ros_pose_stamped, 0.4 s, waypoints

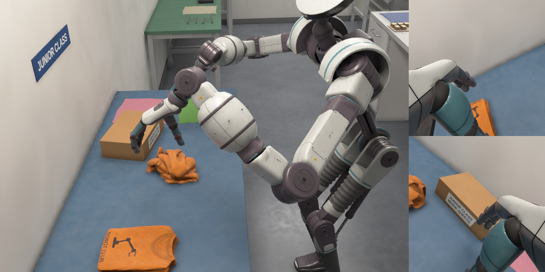R 627 -293 972, 0 0 -100, 100 -1 0, 112, tips 21 -9 153, 30 124 155, 6 125 154. L 775 314 1126, 0 0 -100, -100 0 0, 119, tips 22 14 152, 30 -130 154, 6 -130 154. Base. Camera 759 1588 1892, -9 -86 -51, -99 13 -4
right_pose: {position: {x: 0.6273, y: -0.2928, z: 0.9718}, orientation: {x: -0.709, y: -0.705, z: -0.001, w: 0.001}}
right_gripper: {position: 0.1125}
right_thumb: {thumb_x: 0.0214, thumb_y: -0.0086, thumb_z: 0.1530}
right_index: {index_x: 0.0298, index_y: 0.1239, index_z: 0.1548}
right_middle: {middle_x: 0.0057, middle_y: 0.1248, middle_z: 0.1545}
left_pose: {position: {x: 0.7748, y: 0.3141, z: 1.1258}, orientation: {x: 0.707, y: -0.707, z: 0.000, w: 0.001}}
left_gripper: {position: 0.1190}
left_thumb: {thumb_x: 0.0215, thumb_y: 0.0136, thumb_z: 0.1519}
left_index: {index_x: 0.0299, index_y: -0.1296, index_z: 0.1536}
left_middle: {middle_x: 0.0058, middle_y: -0.1301, middle_z: 0.1545}
base: {forward: 0.0000, left: 0.0000, turn_left: 0.000}

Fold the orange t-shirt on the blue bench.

right_pose: {position: {x: 0.6565, y: -0.2237, z: 0.9655}, orientation: {x: -0.707, y: -0.707, z: 0.000, w: 0.000}}
right_gripper: {position: 0.0921}
right_thumb: {thumb_x: 0.0216, thumb_y: 0.0083, thumb_z: 0.1545}
right_index: {index_x: 0.0298, index_y: 0.1119, index_z: 0.1557}
right_middle: {middle_x: 0.0058, middle_y: 0.1143, middle_z: 0.1544}
left_pose: {position: {x: 0.7752, y: 0.3152, z: 1.1266}, orientation: {x: 0.707, y: -0.707, z: 0.000, w: 0.000}}
base: {forward: 0.0001, left: 0.0000, turn_left: 0.000}
